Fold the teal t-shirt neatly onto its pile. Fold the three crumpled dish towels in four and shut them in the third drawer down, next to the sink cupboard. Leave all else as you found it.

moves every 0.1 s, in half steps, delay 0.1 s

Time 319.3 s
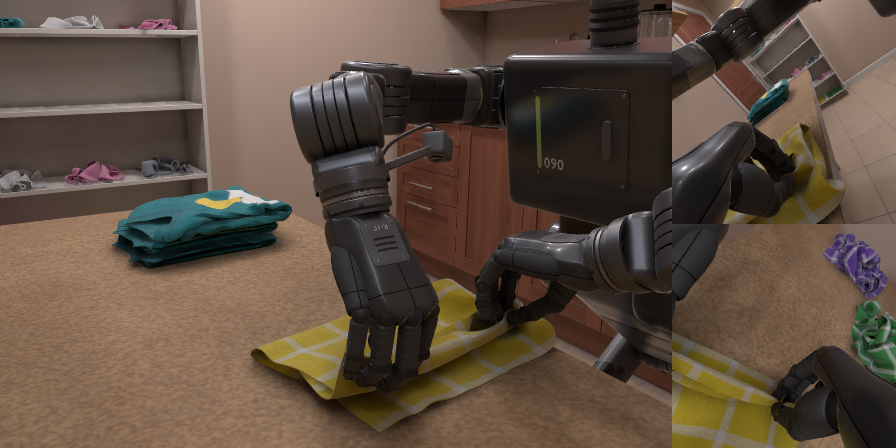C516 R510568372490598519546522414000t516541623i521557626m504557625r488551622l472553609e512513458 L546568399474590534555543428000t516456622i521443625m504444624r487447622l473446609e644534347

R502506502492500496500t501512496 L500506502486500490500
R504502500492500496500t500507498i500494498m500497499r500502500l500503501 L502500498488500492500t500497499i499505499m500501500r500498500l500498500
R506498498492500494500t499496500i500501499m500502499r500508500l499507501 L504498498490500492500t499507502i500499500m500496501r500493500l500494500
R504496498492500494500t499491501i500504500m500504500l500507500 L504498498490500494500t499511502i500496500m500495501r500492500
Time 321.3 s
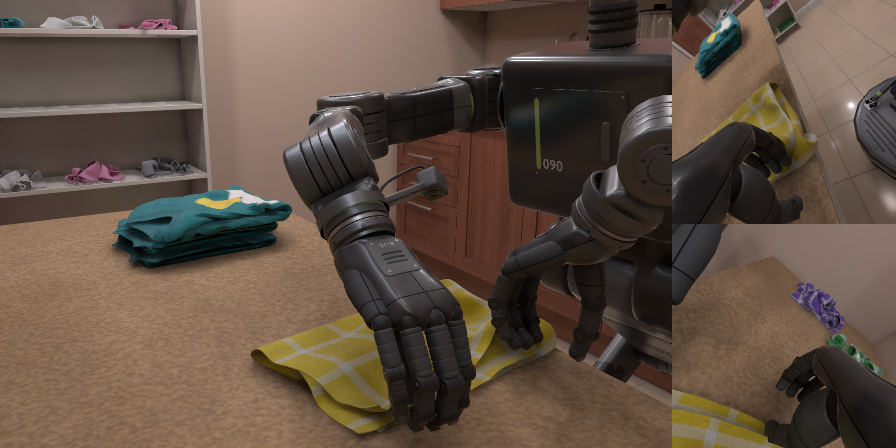C516 R518570361508599486547484413034t515522624i521572625m504572625r487572622l472575609e505524465 L554569388505600494561492421035t515478624i521428625m504428625r487427622l473426609e635528344

hold
L500498502
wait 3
L500498504
R500498504 L500498506
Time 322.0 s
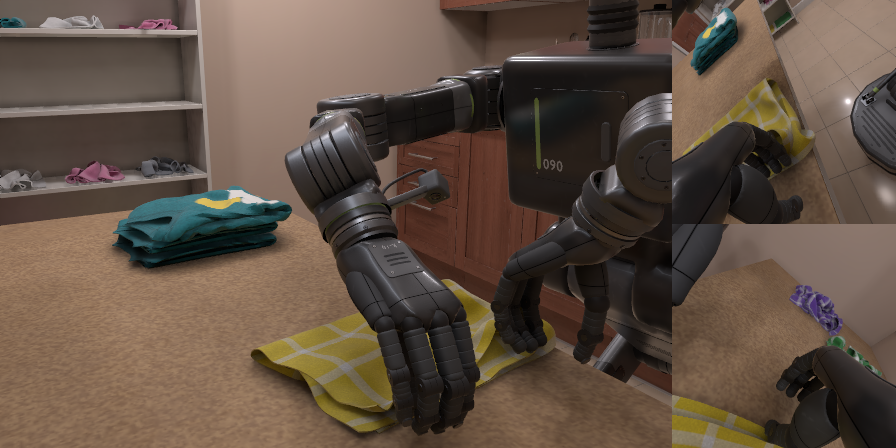C516 R518570360508599485547483413034t515522624i521572625m504572625r487572622l472575609e506524465 L554570387506599492560490421035t515478624i521428625m504428625r487427622l473426609e635528344

hold
hold
hold
R504466500500506500500t500497500i500503500m500503500r500503500l500502500e500474500 L504468496502494502500t500503500i500498500m500497500r500498500l500498500
R508436500500512500500e496452502 L508440490506486504500l500497500
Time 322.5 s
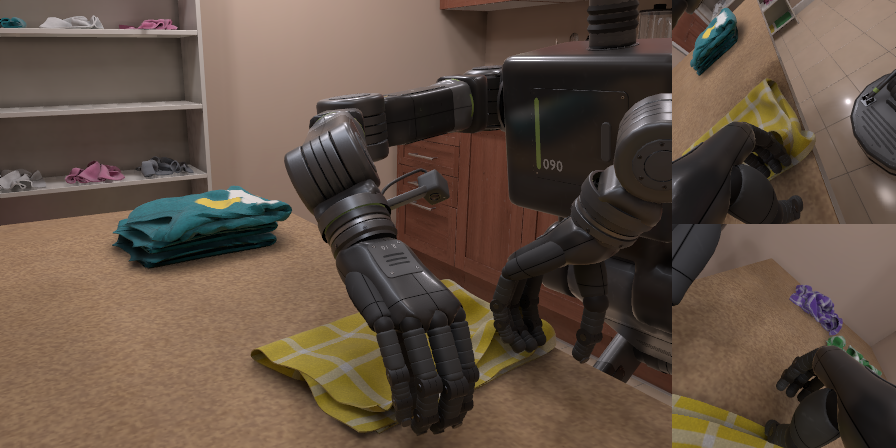C516 R518570360508599485547483413034t515522624i521572625m504572625r487572622l472575609e506525465 L554570388506599492561490421035t515478624i521428625m504428625r487427622l473426609e635528344

R504428502500518500500l500502500e492446508 L510432486506480506500r500498500
R498440506502524500500t500498500i500501500m500501500r500501500l500502500 L508440486504478504500t500502500i500498500m500499500
R492446510502526500500i500501500 L504446484502476502500m500499500r500499500l500499500
R486448516502526500500m500501500r500501500 L502450482502476502500m500499500r500499500
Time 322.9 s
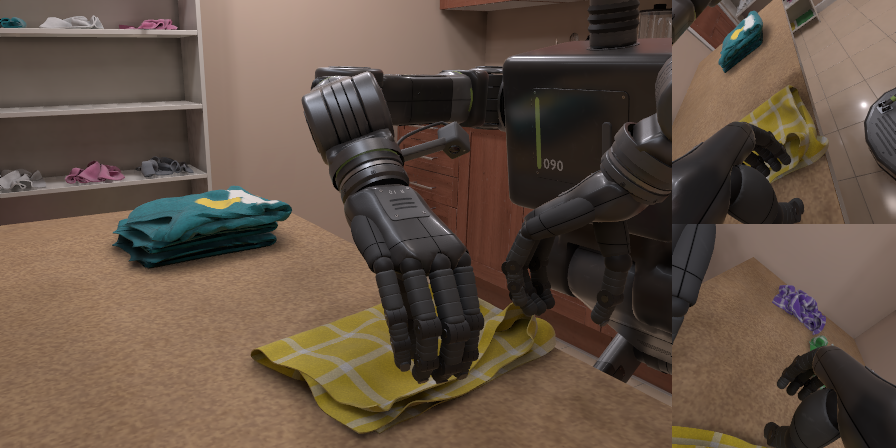C516 R518558360506599485537483409040t515519624i521574625m504575625r487575622l472577609e504514467 L555559385504600496569495428040t515481624i521426625m504426625r487425622l473423609e640523344

R480454522502526500500 L500456480502476504500
R476458524502528500500t500499500i500501500m500501500r500501500l500501500 L498458476502474504500t500501500m500499500r500499500l500499500
R470466530502528500500 L496464474502474504500
R468474532502524502500e492458528 L494472476502478502500
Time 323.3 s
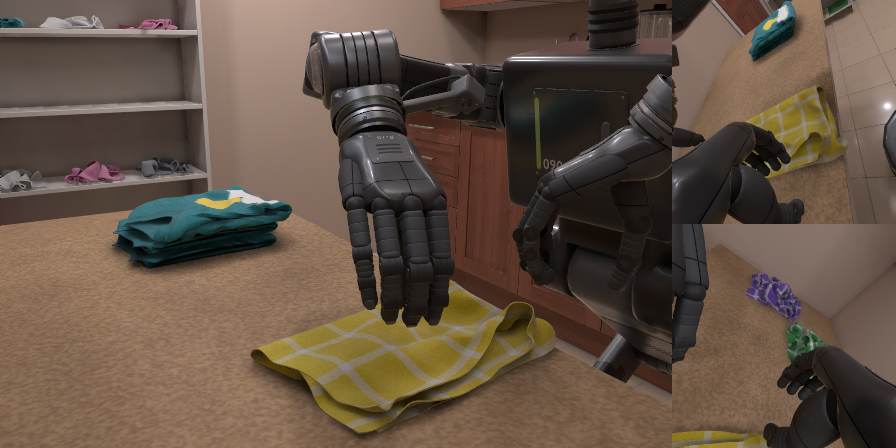C516 R514547364503599485515485402042t515518624i521575625m504576625r487576622l472578609e501503472 L555547380501600499583498444042t515482624i521425625m504424625r487424622l473422609e644520345

R478484522502514500500e498470516 L496484486502486502500
R494494508500504500500e502488502
Re500504498 L502498502
hold
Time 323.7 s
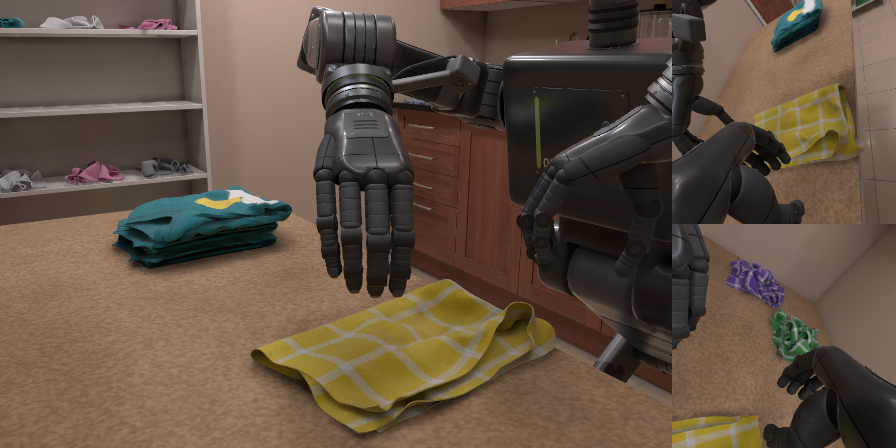C516 R509544368501599486504486401043t514518624i521576625m504576625r487576622l472579609e500496477 L555544376500600500589500454043t515482624i521425625m504424625r487424622l473422609e646520345

hold
hold
hold
L500498502 B496500500
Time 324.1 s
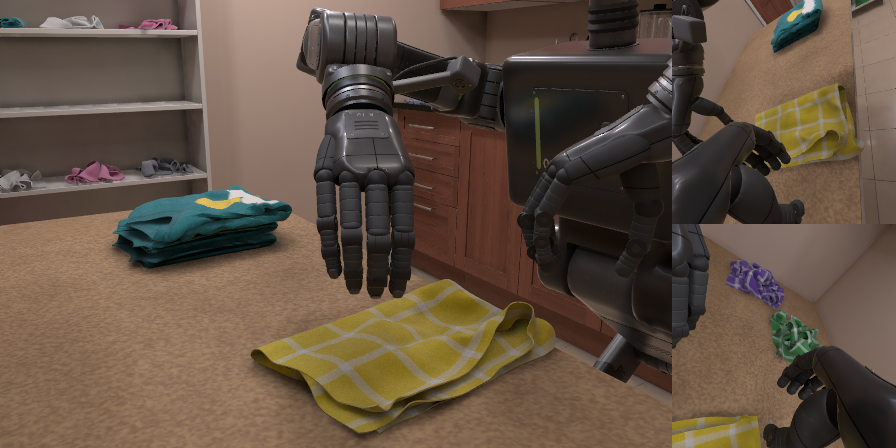C516 R509544368501599486504486401043t514518624i521576625m504576625r487576622l472579609e500497477 L555544376500600500589500454043t515482624i521425625m504424625r487424622l473422609e646520345

B485500500
B469500500
B456500500
B448500500
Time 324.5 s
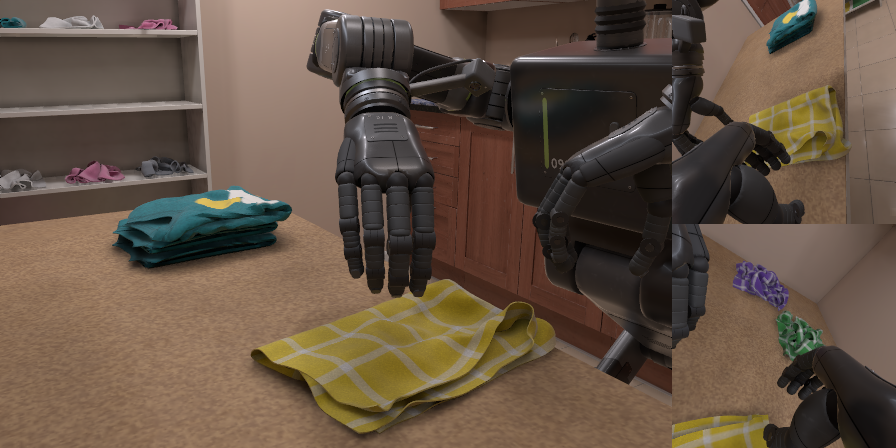C516 R516545372501599486504486401043t514518624i521576625m504576625r487576622l472579609e505497480 L561544380500600501588500453043t515482624i521424625m504424625r487424622l473422609e652520349

B446500501
B451500501
B463500500
B478500500
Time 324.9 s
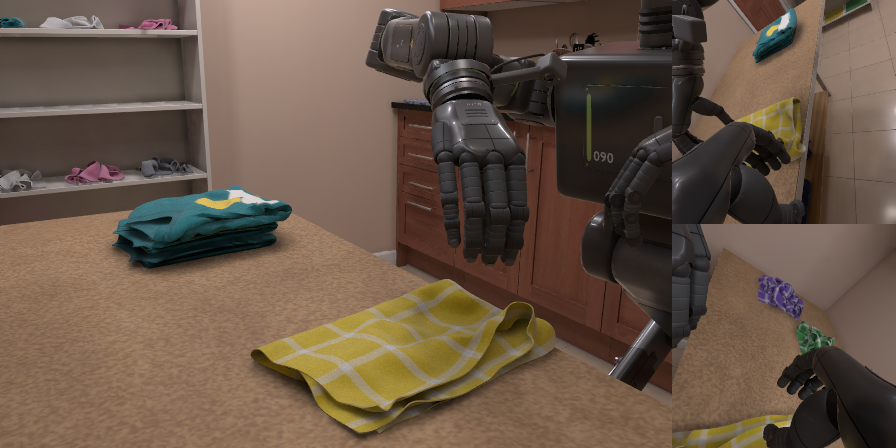C516 R537543385500599486505486401043t515518624i521576625m504576625r487576622l472579609e524497492 L582543393499600500589501454043t515482624i521425625m504424625r487424622l473422609e671519361

hold
hold
hold
hold
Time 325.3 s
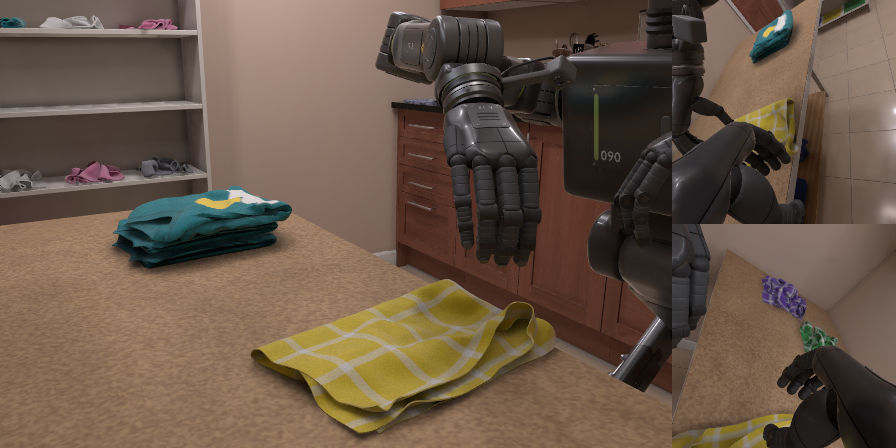C516 R538544386501599486504486401043t515518624i521576625m504576625r487576622l472579609e529497495 L583544394500600501589500454043t515482624i521424625m504424625r487424622l473422609e675520364

hold
hold
hold
hold
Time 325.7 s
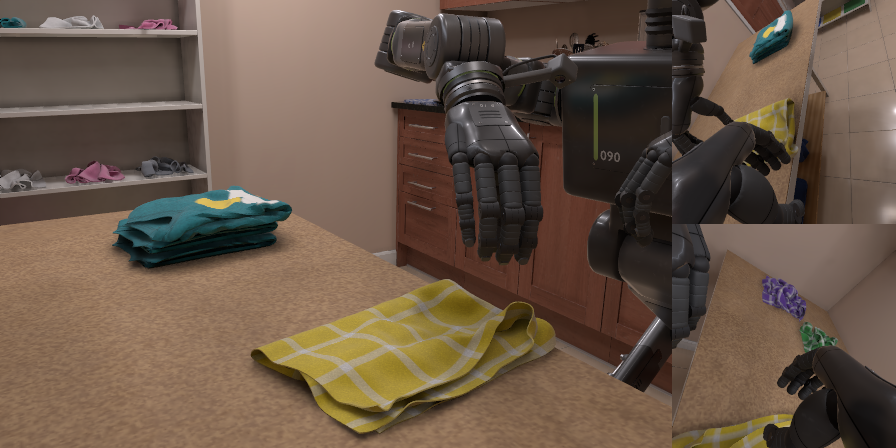C516 R539544386500599486504486401043t515518624i521576625m504576625r487576622l472579609e529497495 L584544394500600500589500454043t515482624i521425625m504424625r487424622l473422609e676520364

hold
hold
R494492524498504500500 L492498508500492504500t500501500i500498500m500499500r500499500l500499500
R486488546498510500500m500501500r500501500 L482498514500486506500t500502500i500497500m500498500r500498500l500498500
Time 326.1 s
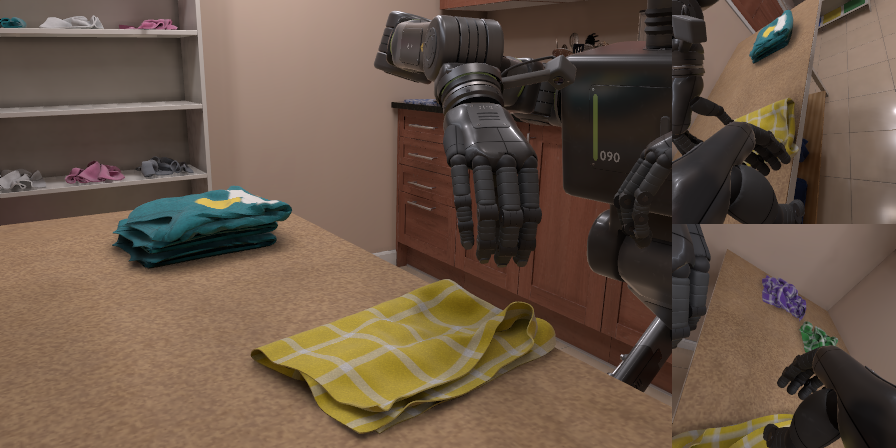C516 R539544386501599486504486401043t515518624i521576625m504576625r487576622l472579609e529497495 L584544394500600500589501454043t515482624i521424625m504424625r487424622l473422609e675520364

R480486558498512500500 L476498518500482506500l500498500
R480488558498512500500i500501500l500501500 L474500518502480508500t501503500i500498500m500497500r500497500l500497500
R480488560498512500500e484472556 L474502516502480510500m500498500
R478486564498514500500t500499500e488470558 L474504516500478510500t500503500i500498500m500498500r500497500l500498500
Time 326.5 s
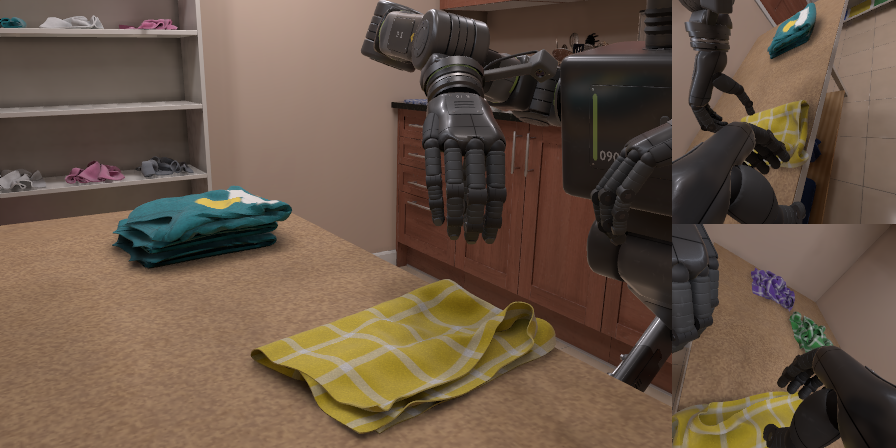C516 R534542398499599484495484401044t515518624i521576625m504577625r487577622l472579610e524492506 L578544397494600501594506467049t515485624i521421625m504421625r487421622l473418609e673520363

R476484570498514500500e488474566 L470504518500476510500i500498500m500498500l500498500
R476484576498516500500r500501500e490476570 L468508520502474510500t500502500i500497500m500498500r500498500l500498500
R474482580496516500500e492480574 L466510522502472510500t500503500i500497500m500497500r500498500l500498500
R472482584496518502500t501499500i500501500m500501500l500501500e496480580 L466510524500472512500l500498500
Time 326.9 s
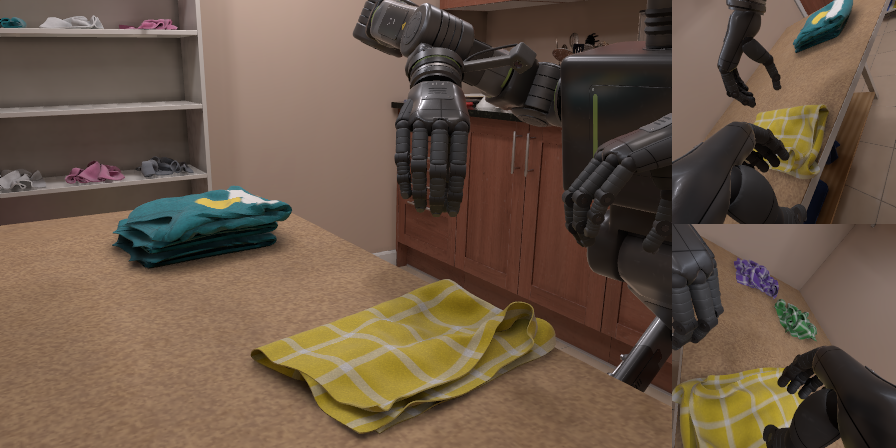C516 R529538413497598482484482403045t514517624i521577625m504577625r487578622l472579610e522486521 L571546401487599501598513485054t515487624i521419625m504419625r487418622l473416609e669521362

R472482588498518500500e498486586 L464512526500470512500t500503500i500497500m500497500r500497500l500497500
R472482590498520500500t500499500i500501500m500501500r500501500e502490586 L462512524502468512500l500498500
R472482592496524502500t500499500 L462516524500468512500t500502500i500498500m500498500r500497500l500498500
R474482590496526502500t500499500i500501500m500501500r500501500l500501500 L462518524498470512500
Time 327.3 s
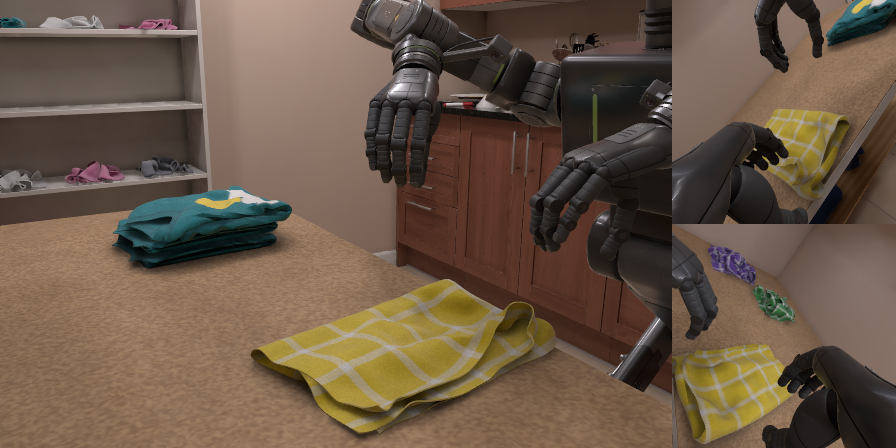C516 R522535432493598480470479407047t515516624i521578625m504578626r487578622l472580610e522483540 L562549405478598497597522508060t515491624i521415625m504415625r487415622l472413609e660524361

R474482588496528502500t500499500 L464520524498468512500
R476482586496528504500t500499500i500501500m500501500r500501500l500501500e516504578 L466522524496470510500t500501500m500499500
R478482584498526504500e520504572 L466526522496470508500
R480482578498526502500t500499500i500501500m500501500r500501500l500501500e520506566 L468528520496472508500
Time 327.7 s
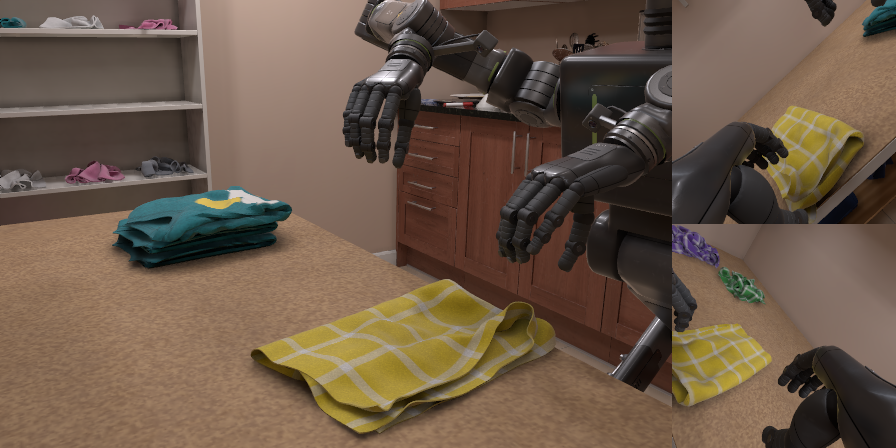C516 R517532449487597478454474415048t515515624i521579625m504579626r487579621l472581610e524484559 L555554409473596491592529527062t515492624i521415625m504415625r487414622l472412609e644530363

R482486570498524502500e518512558 L472528520496474508500
R484486566498522502500t500499500i500501500r500501500e518516556 L474528518496476508500
R484486560498520502500e518516548 L478528516496478506500
R486486556498518502500t500499500i500501500m500501500l500501500e518516544 L480526516496480506500i500499500
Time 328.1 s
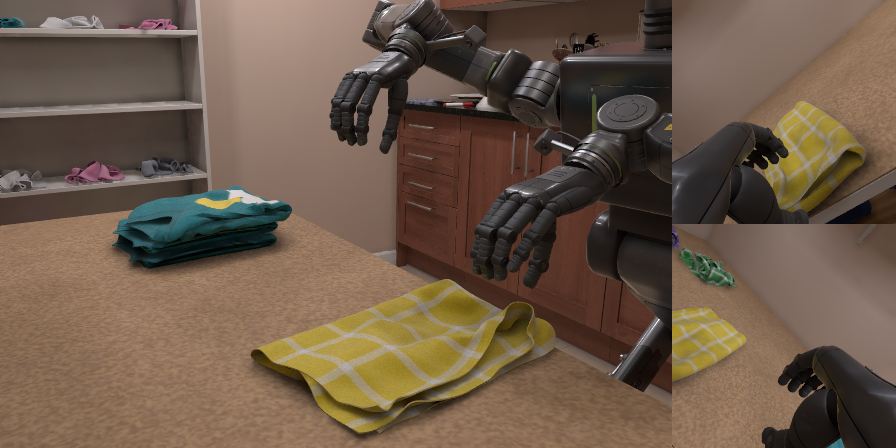C516 R512528466481596478438471427050t515514624i521579625m504580626r487580621l472582610e528487573 L548561414469593482582535546062t515492624i521415625m504414625r487414622l472412609e628537368

R490488552498518502500e518514542 L480524514498482506500
R490490548498516502500 L482522512498484504500
R494492528500510502500 L490514508498490502500
hold
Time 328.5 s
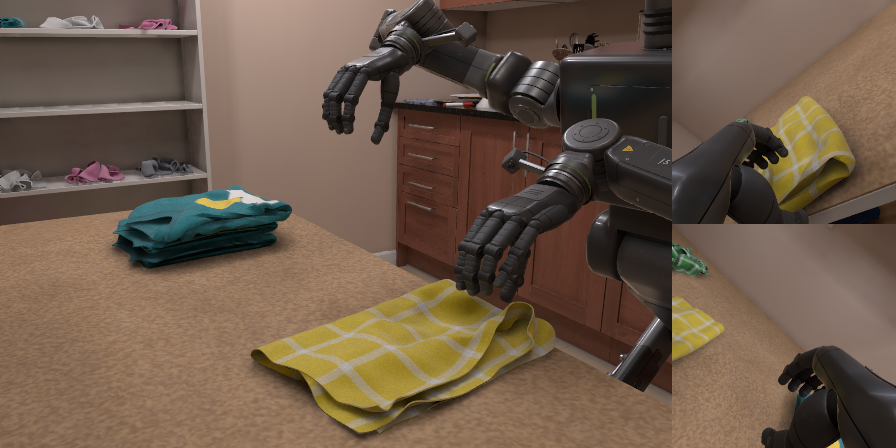C516 R509526477477595479430469436052t515514624i521580625m504580626r487580621l472583610e532490582 L543566416469592477574539555063t515492624i521414625m504414625r487414622l472412609e618543374

hold
hold
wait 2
L504498498
R504498498 L504498496
